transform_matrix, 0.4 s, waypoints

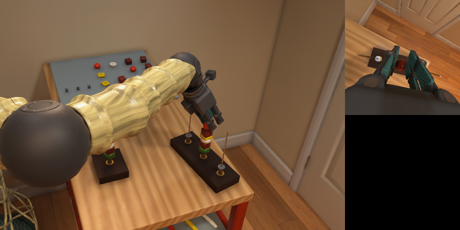R 800 -347 172, 51 8 -86, 15 -99 0, 25. Base. Camera 305 -1060 803, 37 72 -59, 91 -42 5
matrix: 0.848 0.148 0.508 0.800 0.127 -0.989 0.077 -0.347 0.514 -0.001 -0.858 0.172; gripper: 0.025
base: 0.000 0.000 0.000

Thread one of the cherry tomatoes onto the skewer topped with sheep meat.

matrix: 0.848 0.148 0.508 0.800 0.127 -0.989 0.076 -0.348 0.514 0.000 -0.858 0.173; gripper: 0.052
